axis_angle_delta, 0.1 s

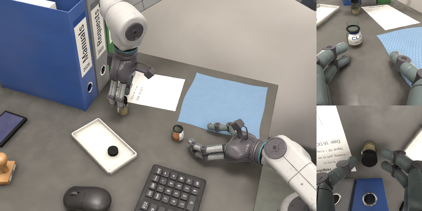R 705 -460 63, 7 -6 -100, 70 72 0, 38, tips 0 -28 146, 12 27 147, -12 27 147. L 553 -271 27, 41 -85 -34, -90 -43 0, 68, tips 0 43 146, 12 -42 147, -12 -42 147. Camera 936 246 740, -31 -65 -69, -91 42 2

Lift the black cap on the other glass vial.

right position: 0.0 0.0 -0.5; rotation: 0.35 -0.91 0.21 0.1; gripper: 3.9; thumb: 0.0 -0.1 0.0; index: 0.0 0.0 0.0; middle: 0.0 0.0 0.0
left position: 0.1 -0.1 -0.4; rotation: 0.16 -0.67 0.72 0.7; gripper: 6.8; thumb: 0.0 0.0 0.0; index: 0.0 0.0 0.0; middle: 0.0 0.0 0.0
